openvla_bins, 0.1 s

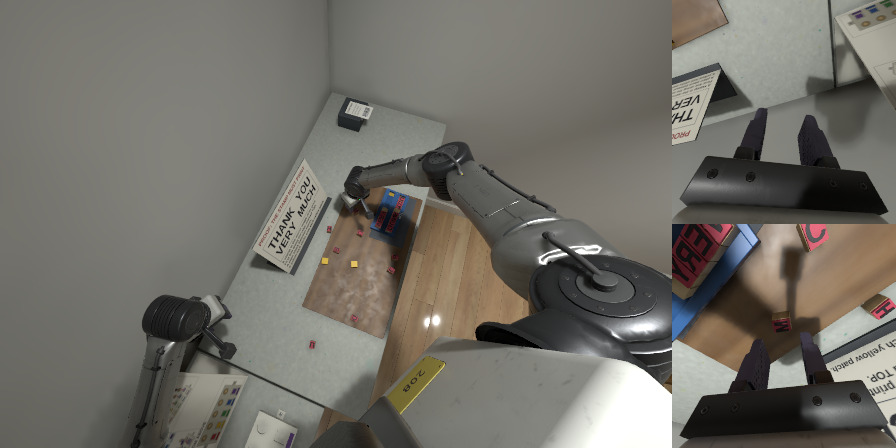R 72 -79 987, 0 37 93, -80 56 -22, 40. L -299 236 625, 0 36 93, -77 60 -23, 40. Base. Head -40 69. Camera 966, 0 -36 -93

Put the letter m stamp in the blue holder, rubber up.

128 130 132 128 128 128 108 128 128 128 128 128 128 109 128 128 128 128 128
